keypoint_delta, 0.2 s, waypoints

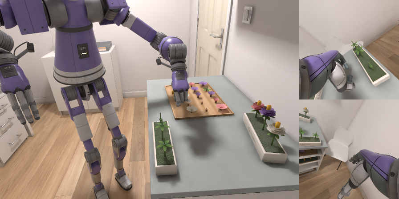R -377 269 485, 0 100 0, 61 0 -79, 96, tips 15 -12 123, 21 106 124, 4 106 125, -13 107 122. L 93 395 689, 0 100 -1, -3 1 100, 12, tips 18 -28 107, 18 -65 108, 6 -44 74, -10 -40 66. Base. Camera 542, -3 47 88, 100 6 0

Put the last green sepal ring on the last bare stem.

R500500500 L529512546495500507504500498t500500500i500500500m500500500r500500500 B500500500
